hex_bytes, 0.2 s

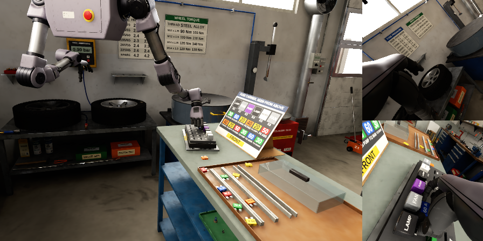R 144 458 1334, 14 99 0, -5 0 -100, 13, tips 15 27 108, 23 65 110, 5 44 69, -11 40 61, -27 38 56. L -617 198 1541, 0 88 48, -25 46 -85, 96, tips 15 12 123, 26 -105 124, 5 -106 125, -16 -106 122, -40 -102 103. Base. Camera 508, 2 29 96, 100 -5 0

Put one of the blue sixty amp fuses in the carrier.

80F803775800800800FFF7FA7D68127FF82481A8008017DD7FF8007E38008067F1800800800800800800000800800800800800800800800800800800800800800800800800800
